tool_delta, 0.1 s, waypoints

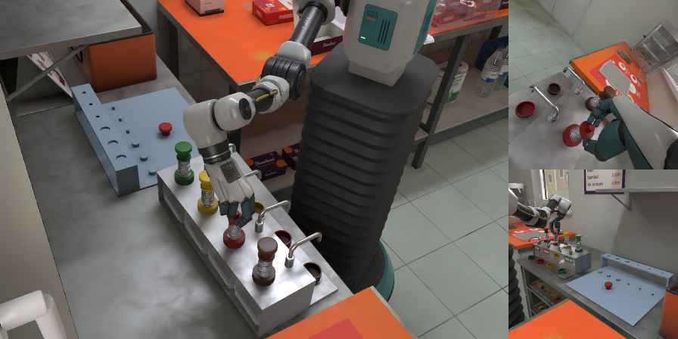R 13 826 775, -4 100 0, 66 3 -75, 25, tips 15 26 124, 23 65 124, 7 67 124, -10 41 60, -22 41 54. Base. Camera 1834, 5 67 74, 100 -7 0

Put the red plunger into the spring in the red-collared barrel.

R501500503500500500507t500499500i500510502m500501500r500499504l501499503 B500501500
